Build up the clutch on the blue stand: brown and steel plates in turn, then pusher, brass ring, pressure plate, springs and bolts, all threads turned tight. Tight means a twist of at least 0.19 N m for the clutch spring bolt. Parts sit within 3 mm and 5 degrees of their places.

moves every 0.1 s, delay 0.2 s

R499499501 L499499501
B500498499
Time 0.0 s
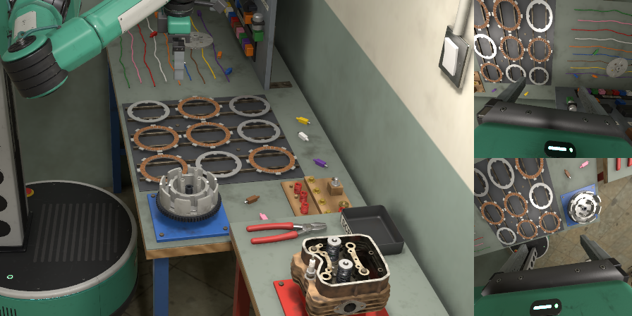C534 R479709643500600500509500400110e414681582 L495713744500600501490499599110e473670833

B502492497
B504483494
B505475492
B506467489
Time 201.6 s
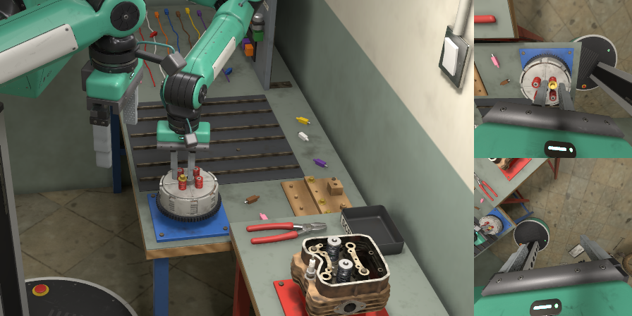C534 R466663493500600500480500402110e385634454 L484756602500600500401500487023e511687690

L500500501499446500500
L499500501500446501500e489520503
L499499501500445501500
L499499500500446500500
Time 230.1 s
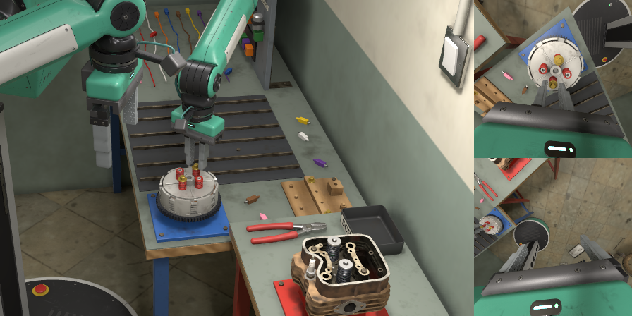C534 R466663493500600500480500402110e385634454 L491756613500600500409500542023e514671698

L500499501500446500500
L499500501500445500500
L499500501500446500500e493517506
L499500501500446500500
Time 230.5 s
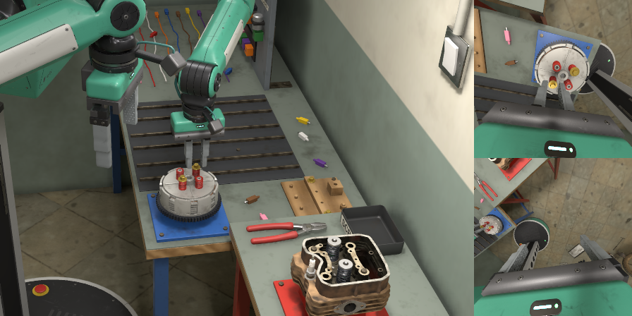C534 R466663493500600500480500402110e385634454 L491756614500600500407500464023e512678701

L500499501500446500500
L499500502500446500500
L499499501500446500500e491517504
L499499501500445500500
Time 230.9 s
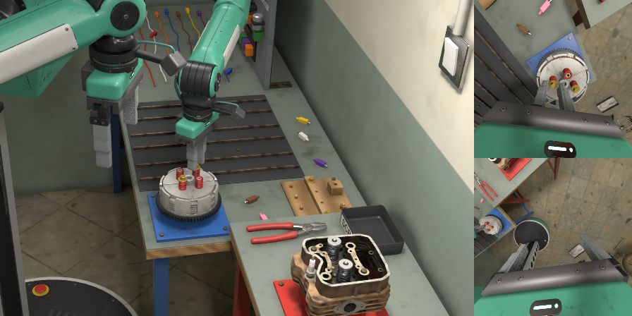C534 R466663493500600500480500402110e385634454 L491756613500600500462500408023e508686704

L500500501500446500500
L499500501500450500494
L499500501500468500500e495510501
L499501501500489500500
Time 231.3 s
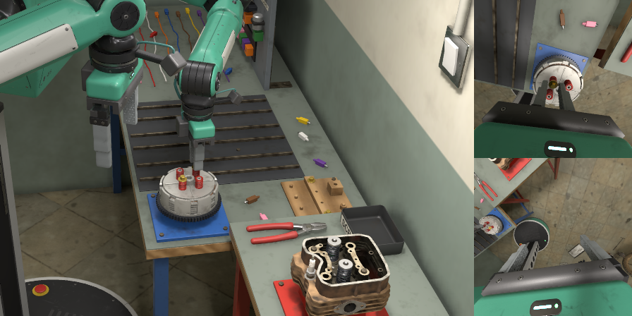C534 R466663493500600500480500402110e385634454 L491756614500600500539500408023e503695705

L500500501500498500500
hold
hold
L499500501499501500483
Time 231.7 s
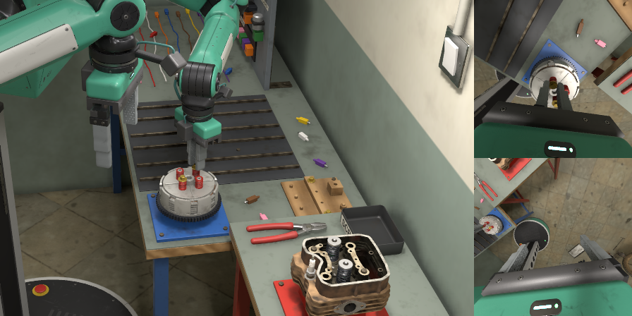C534 R466663493500600500480500402110e385634454 L491756614500600500564500423017e502697706

hold
L499499501500500500500
hold
L499499501500504500500
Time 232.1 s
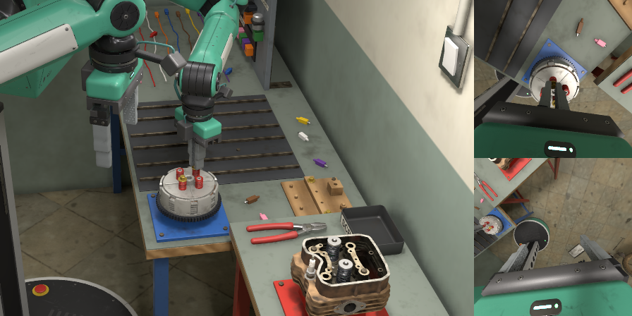C534 R466663493500600500480500402110e385634454 L491756614500600500564500423009e502697706

L499499501500522500500
L499499501500542499500
L499499501500553499500e511481496
L499499501500554499500
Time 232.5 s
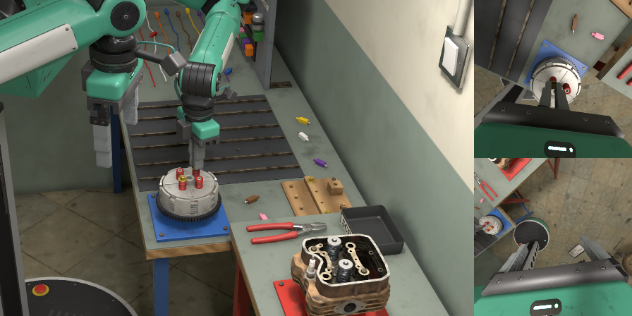C534 R466663493500600500480500402110e385634454 L491756614500600500545500411009e502696706

L499499501500554499500e511479495
L499499501500554499500
L499499501500555500500
L499499501500554500500e510479495
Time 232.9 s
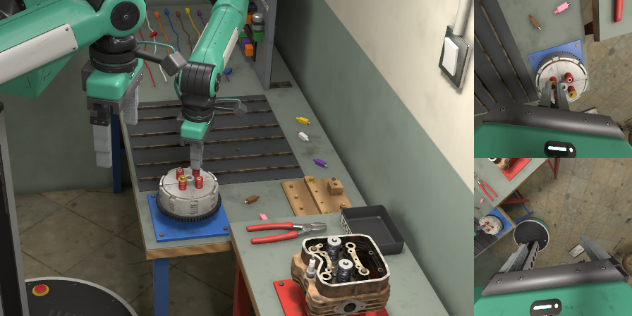C534 R466663493500600500480500402110e385634454 L491756614500600500468500405009e507688704

L499499501500554500500
L499499502500555499500
L499499502499555499500
L499499502500554500500e507481493
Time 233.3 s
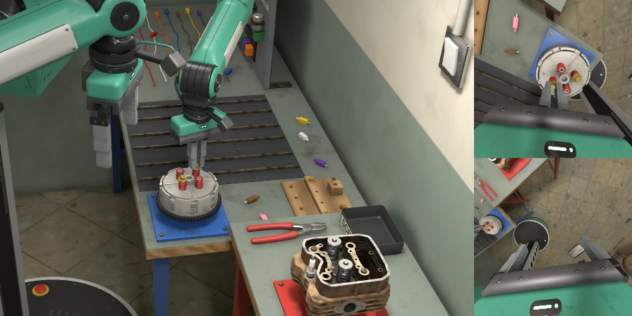C534 R466663493500600500480500402110e385634454 L491756613500600500409500458009e511679701

L499499502500554500500
L499499502500554499500
L499499501500555499500e506481489
L499499501500555499500
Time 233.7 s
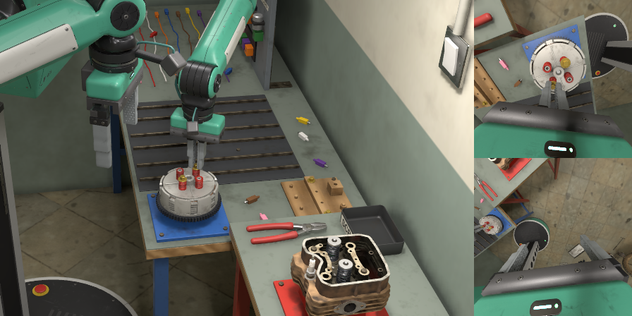C534 R466663493500600500480500402110e385634454 L491756613500600499407500536009e514672699

L499499501500554499500
L499499501500554499500e505481489
L499499501500555499500
L499499501500555499500
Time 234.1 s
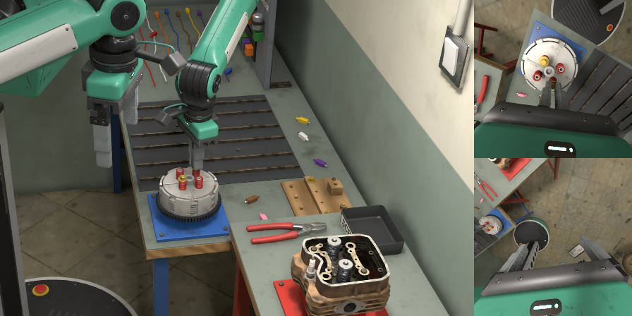C534 R466663493500600500480500402110e385634454 L491756614500600500461500592009e516664695

L499499501500554499500
L499499501500554499500e503481487
L499499501500555499500
L499499501500554500500
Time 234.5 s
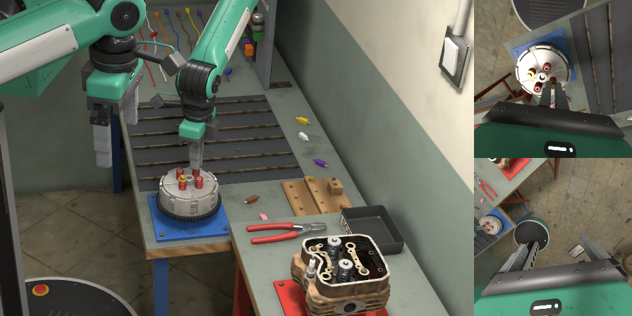C534 R466663493500600500480500402110e385634454 L491756614500600500540500592009e518657691

L499499501500554500500e501483486
L499499501500550499500
L499499501500532499500
L499499501500512500500
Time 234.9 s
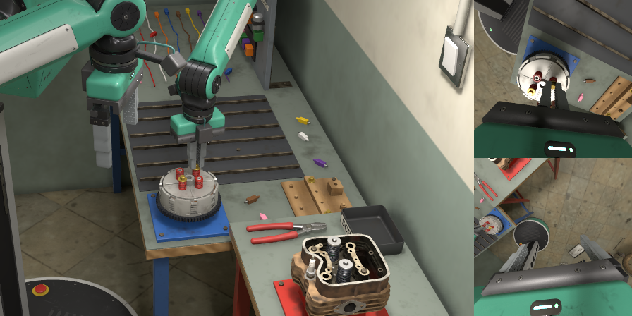C534 R466663493500600500480500402110e385634454 L491756614500600500594500535009e519649685

hold
hold
L499499501500499500514
hold
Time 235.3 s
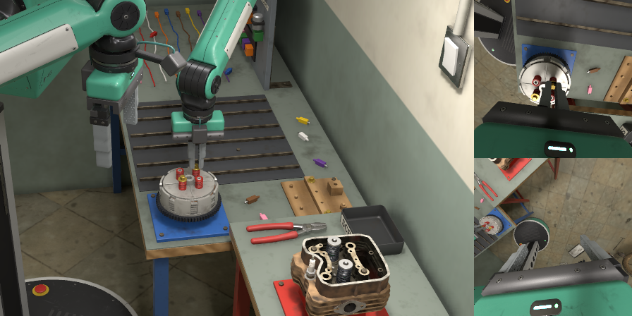C534 R466663493500600500480500402110e385634454 L491756614500600500599500516009e519646683

hold
L499499501
L499499501500497500500
L499499501500478500500
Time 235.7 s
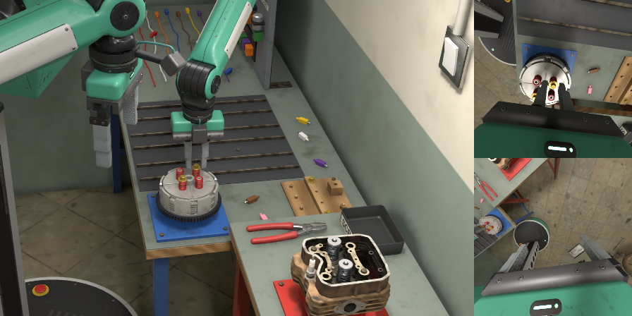C534 R466663493500600500480500402110e385634454 L491756614500600500599500517023e519646683

L499499501500458500500
L500499502500448500500e499515511
L500500502499446500500
L499500501499445500500
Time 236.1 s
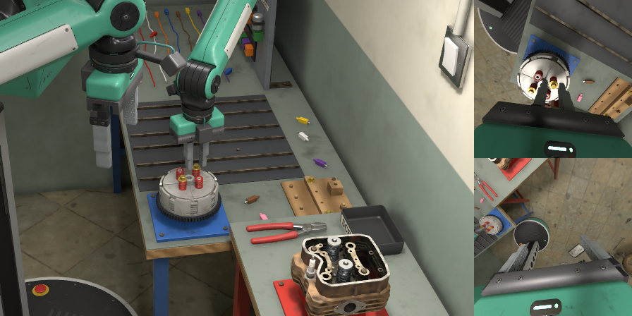C534 R466663493500600500480500402110e385634454 L491756613500600500583500555023e519649685

L499499501500446501500
L499499501500446501500e497517509
L499499501500446500500
L499500501500446500500
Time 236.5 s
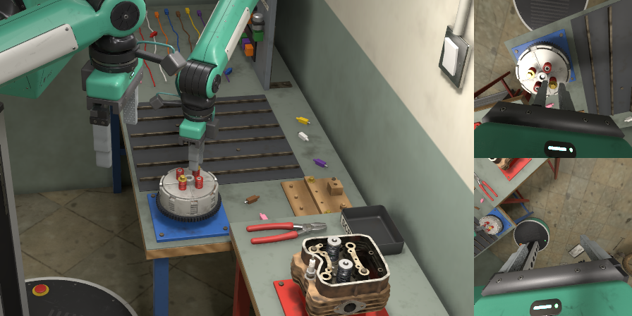C534 R466663493500600500480500402110e385635454 L491756614500600500517500598023e518657691

L500500501500446500500
L500499501500445500500e496517510
L499499501500445500500
L499500501500446500500
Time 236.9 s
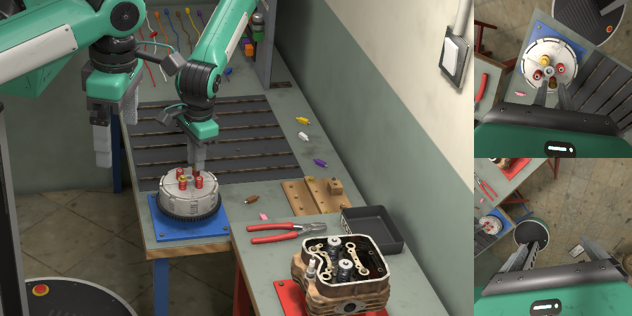C534 R466663493500600500480500402110e385634454 L491756614500600500441500581023e516665695

L499500501500446500500e495517508
L499499501499446500500
L500499501499446500500
L499500501500446500500e494517507
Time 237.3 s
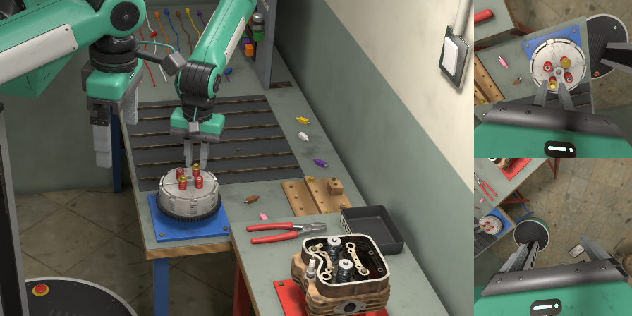C534 R466663493500600500480500402110e385634454 L491756614500600500401500514023e514672699

L499500501500446501500
L499499501500445500500
L500499501500446500500
L499500501500446500500e492517504
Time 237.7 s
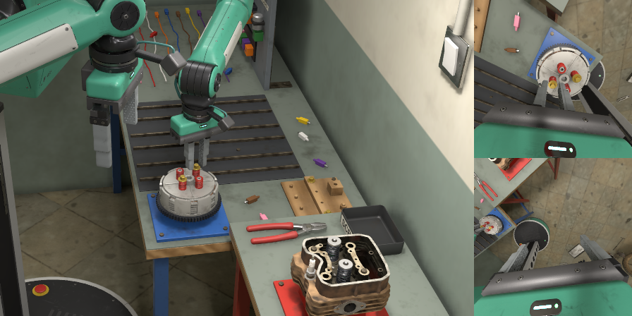C534 R466663493500600500480500402110e385634454 L491756614500600500421500438023e511680702

L499500502500446500500
L499500501500445501500
L499499501500445501500
L500499501500446500500e491518502
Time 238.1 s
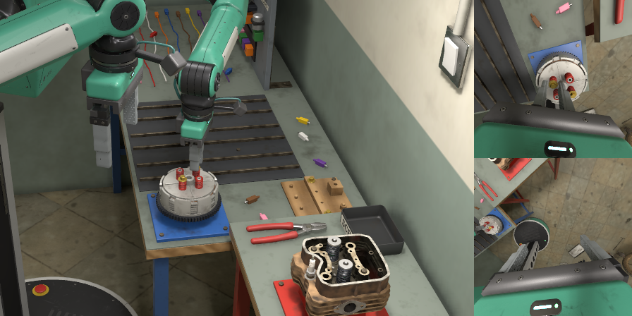C534 R466663493500600500480500402110e385634454 L491756614500600500490500400023e507688704

L499500501500450500494
L499501501500468500500
hold
hold
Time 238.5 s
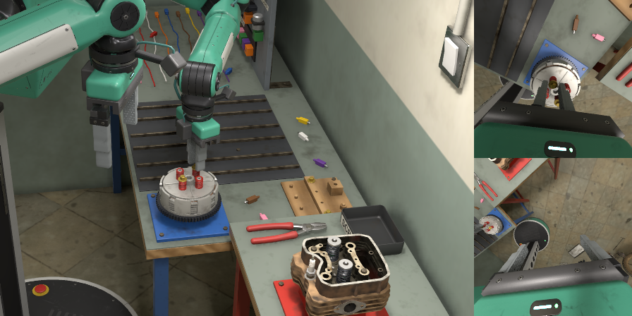C534 R466663493500600500480500402110e385634454 L491756614500600500561500420023e502696706

hold
hold
L499500501500500500483
hold
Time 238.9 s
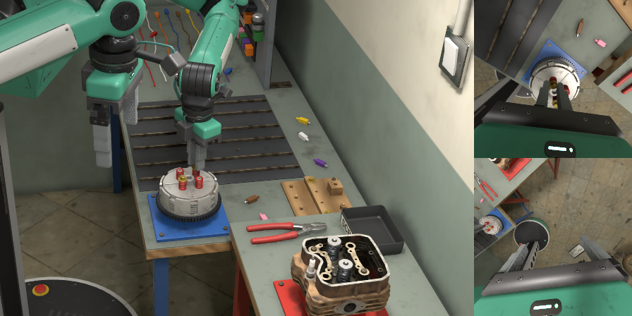C534 R466663493500600500480500402110e385634454 L491756614500600500564500423017e502697706

hold
L499500501500512500500
L499500501500533500500
L499500501500549500500e511481497
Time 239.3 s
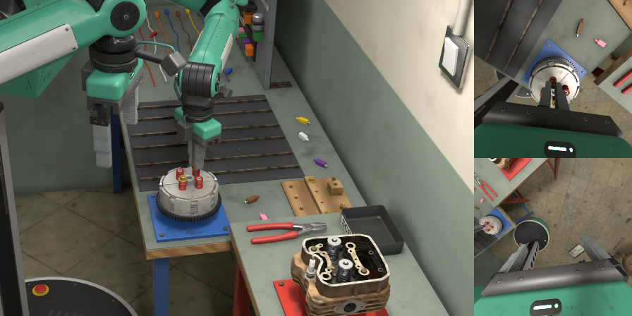C534 R466663493500600500480500402110e385634454 L491756614500600500562500422009e502697706

L499500501500554499500
L499500501500554499500
L499499501500554500500e511479495
L499499501500555500500
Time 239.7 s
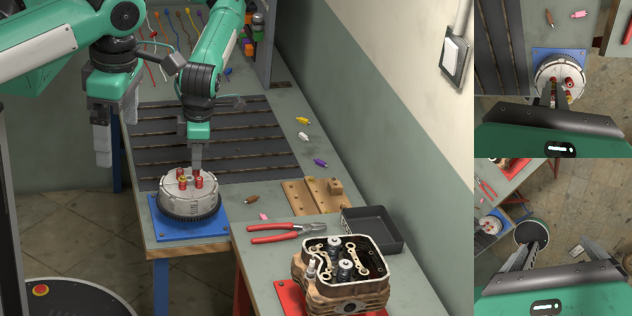C534 R466663493500600500480500402110e385634454 L491757614500600500497500400009e506691704

L499499501499554499500
L499499501499554499500e508481495
L499499501500554500500
L499499501500555500500
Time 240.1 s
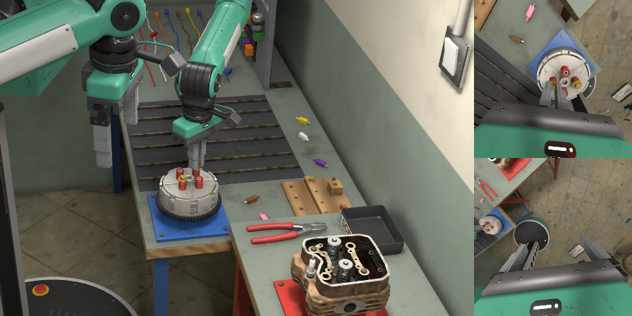C534 R466663493500600500480500402110e385634454 L491757614500600500426500433009e510683703

L499499501500554499500e508480492
L499499501500554499500
L499499501500554499500
L499499501500554500500
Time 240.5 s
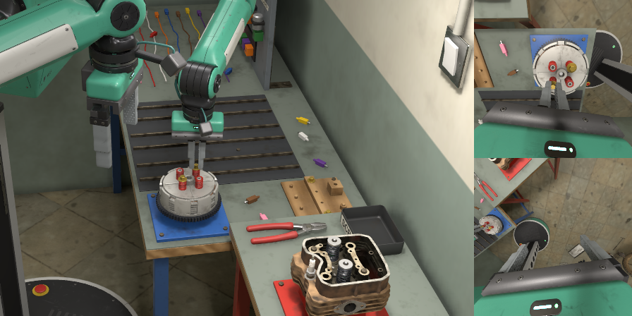C534 R466663493500600500480500402110e385634454 L491757613500600500400500507009e513674700

L499499501500555500500e506480490
L499499501500554499500
L499499501500554499500
L499499501500554500500
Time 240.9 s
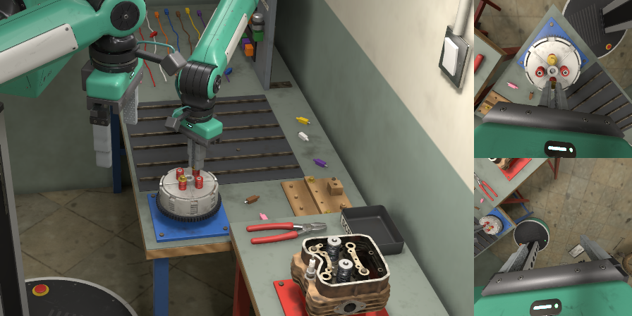C534 R466663493500600500480500402110e385634454 L491757614500600500436500577009e516667696

L499499501500555500500e504481489
L499499501500555499500
L499499501499555499500
L499499501500554500500e503480488
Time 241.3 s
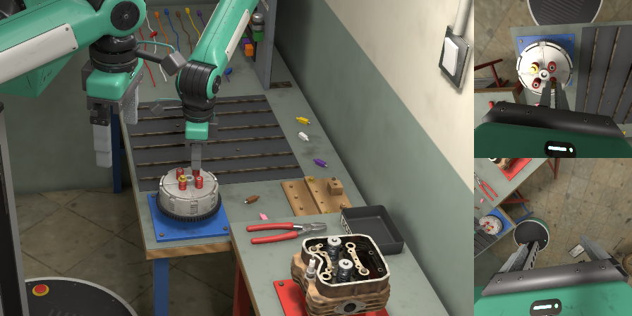C534 R466663493500600500480500402110e385634454 L491757614500600500511500599009e517659692

L499499501500554500500
L499499501500554499500
L499499501500555499500
L499499501500542500500e501484489
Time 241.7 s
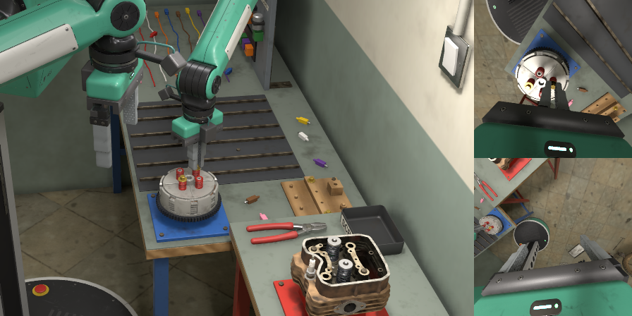C534 R466663493500600500480500402110e385634454 L491757614500600500579500561009e519651687

L499499501500521500500
hold
hold
L499499501500500500514
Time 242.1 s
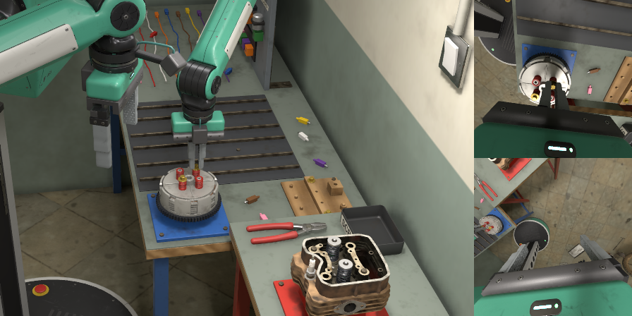C534 R466663493500600500480500402110e385634454 L491757614500600500599500517009e519645682

hold
L499499501
hold
L499499501500496500500
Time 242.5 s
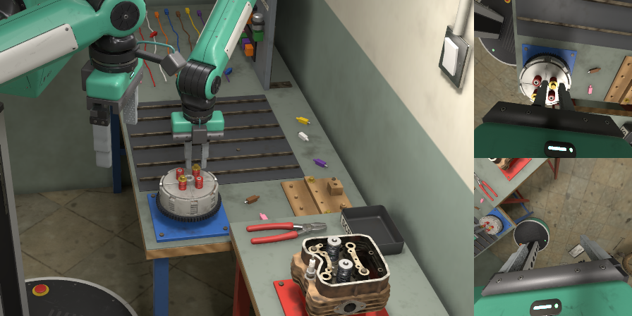C534 R466663493500600500480500402110e385634454 L491756614500600500599500516023e519645682

L499499501500477500500
L499499501500457500500
L499500502500448500500
L500500502500446500500
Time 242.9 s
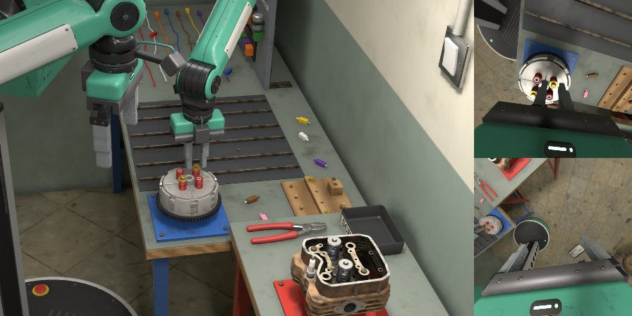C534 R466663493500600500480500402110e385634454 L491756613500600500592500538023e519647683

L500499501500446500500e498518511
L500499501500446500500
L499500501499446500500
L499500501499445500500e497517511
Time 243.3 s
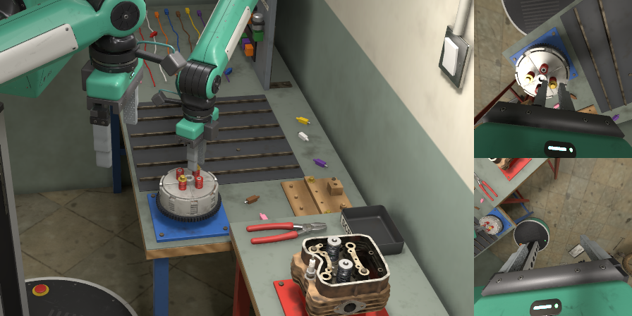C534 R466663493500600500480500402110e385634454 L491756614500600500537500593023e518654689

L499499501500446500500
L499499501500446501500
L499500501500446501500
L499500501500446500500e496516508
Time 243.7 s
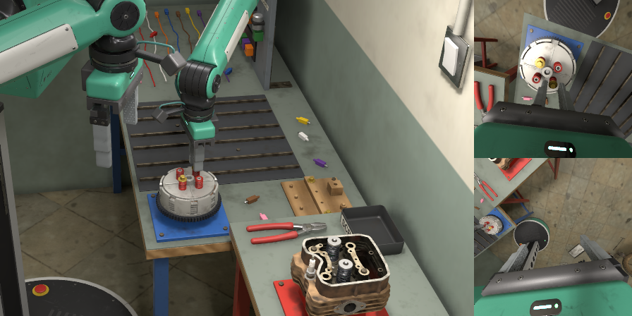C534 R466663493500600500480500402110e385634454 L491756614500600500458500591023e517662693

L499499501500446500500
L500499501500446500500
L499500501500446500500
L499500501500446500500
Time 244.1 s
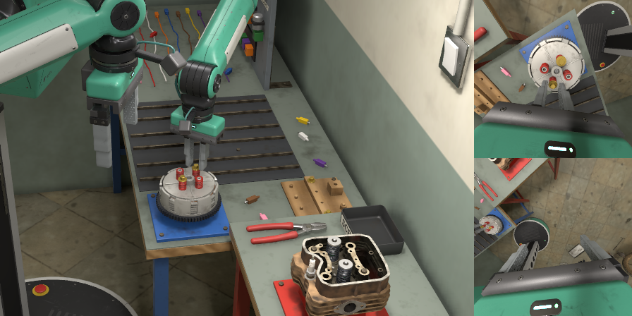C534 R466663493500600500480500402110e385634454 L491756614500600500406500533023e515669697

L499500502500446500500e493518507
L499499502500446500500
L499499501500446500500
L500500501500446500500e493517505
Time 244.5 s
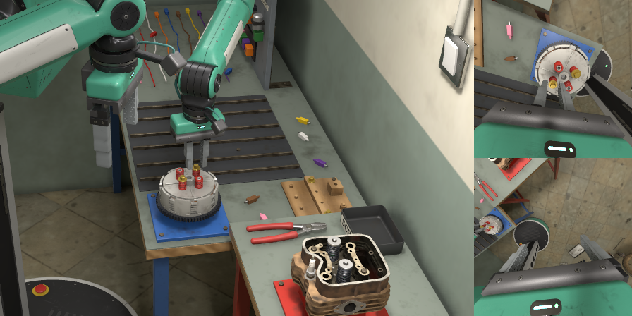C534 R466663493500600500480500402110e385634454 L491756614500600500411500455023e512678701

L500500501500445500500
L499499501500445500500
L499499501500446500500
L499500501500446500500e490518504
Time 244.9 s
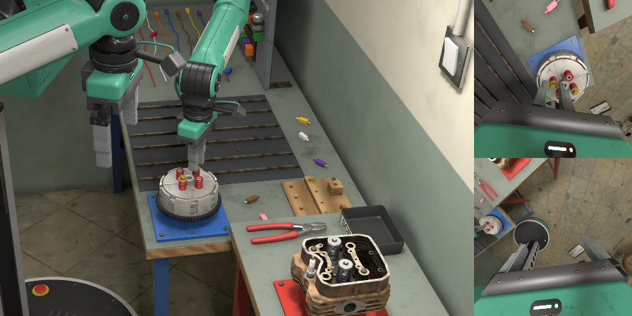C534 R466663493500600500480500402110e385635454 L491756614500600500471500404023e508686703

L500500501500447500500
L499499501500449500494
L499500501500467500500
hold
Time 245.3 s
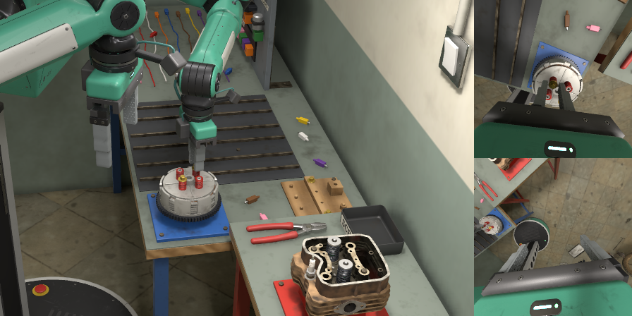C534 R466663493500600500480500402110e385634454 L491756614500600500548500412022e504694705

L500500500
hold
L499500501499500500483
hold
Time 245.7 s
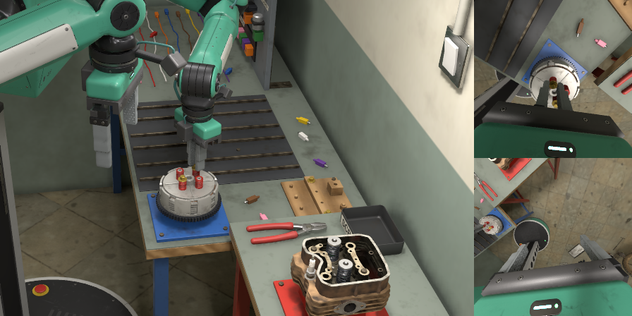C534 R466663493500600500480500402110e385634454 L491757614500600500564500423017e502698706

L499500501500500500500
hold
L499500501500512500500e505493499
L499500501500534500500
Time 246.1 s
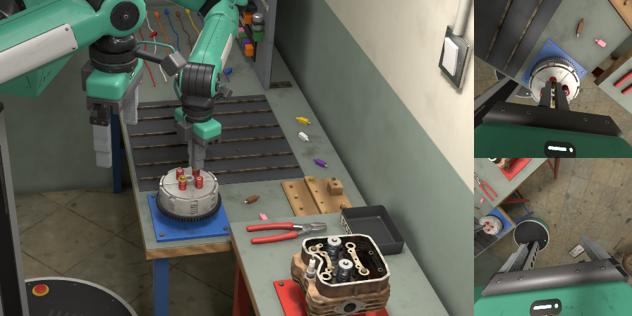C534 R466663493500600500480500402110e385634454 L491757614500600500564500423009e501698706

L499500501500549499500
L499500501500554499500
L499500501500554499500e511480495
L499500501500554500500
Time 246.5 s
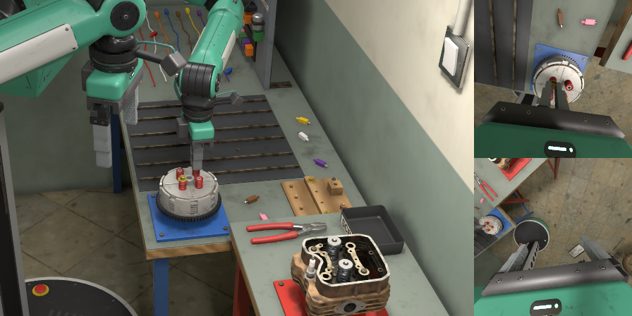C534 R466663493500600500480500402110e385634454 L491757614500600500517500401009e504693705

L499500501500554500500
L499500501500554499500e510479494
L499500501499555499500
L499500501500555500500
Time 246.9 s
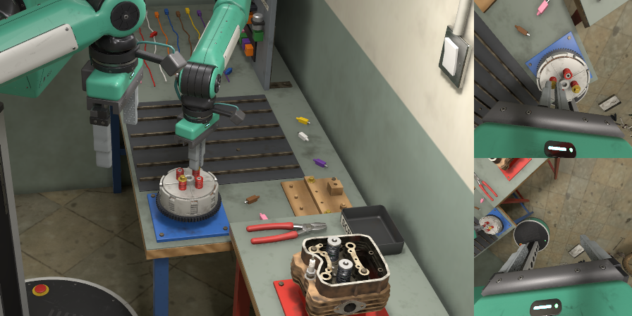C534 R466663493500600500480500402110e385634454 L491757614500600500441500419009e509685703

L499499501500554500500
L499499501500554500500e507482492
L499499501500554499500
L499499501499554499500e506481491
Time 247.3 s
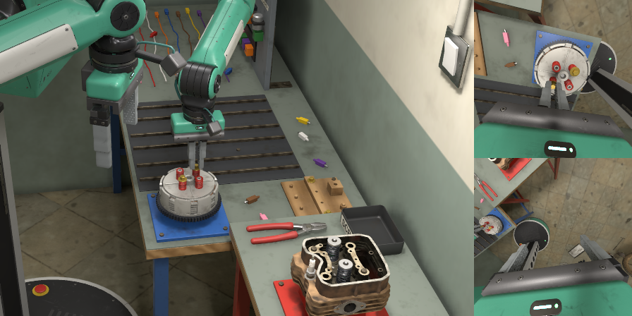C534 R466663493500600500480500402110e385634454 L491757614500600500401500487009e512676700

L499499501499555500500
L499499501500555500500
L499499501500554499500e505482489
L499499501500554499500
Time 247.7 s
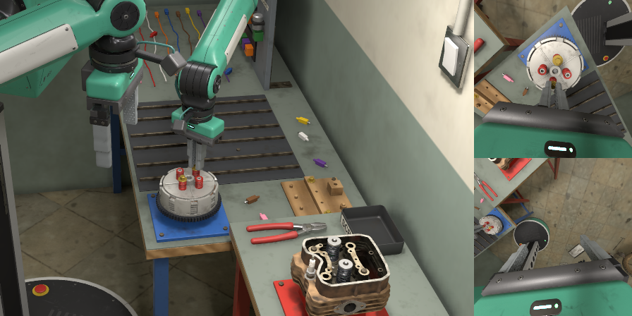C534 R466663493500600500480500402110e385634454 L491757614500600500422500563009e515668697

L499499501500555499500
L499499501500554499500e504481488
L499499501500554500500
L499499501500554500500
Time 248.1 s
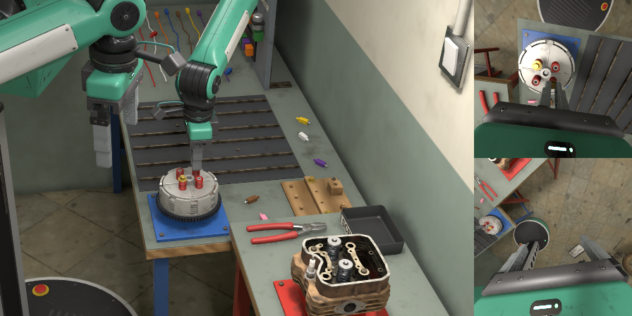C534 R466663493500600500480500402110e385634454 L491757614500600500491500600009e517661693

L499499501500554499500e503480487
L499499501500554499500
L499499501500555499500
L499499501500554499500
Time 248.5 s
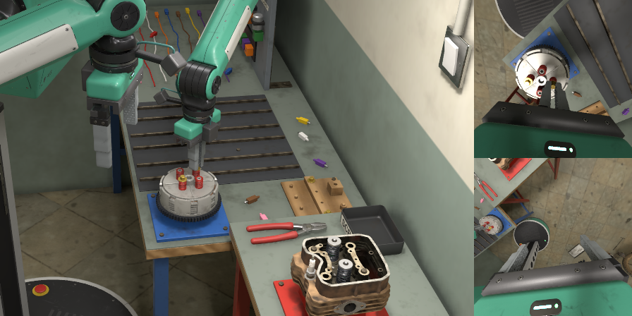C534 R466663493500600500480500402110e385635454 L491757614500600500565500576009e518653688

L499499501500542500500
L499499501500521500500
hold
hold
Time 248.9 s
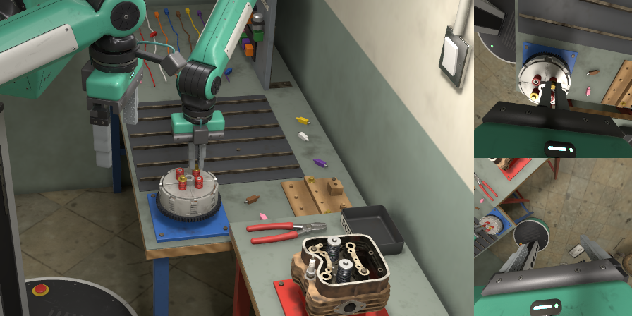C534 R466663493500600500480500402110e385635454 L491757614500600500598500518009e519646683

L499499501500500500514
hold
L499499501
hold
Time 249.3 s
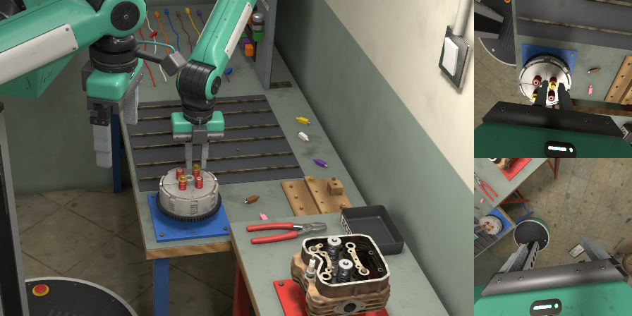C534 R466663493500600500480500402110e385635454 L491757614500600500599500516023e519646682

L499499501500496500500e500499498
L499499501500477500500e500505503
L500499501500457500500
L500500502500448500500
